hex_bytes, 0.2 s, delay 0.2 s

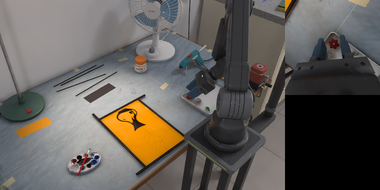R 212 818 998, -67 74 3, 5 0 100, 37. Camera 861, 0 64 77, 100 0 0

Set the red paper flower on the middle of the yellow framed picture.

7F880181C8008008009A3
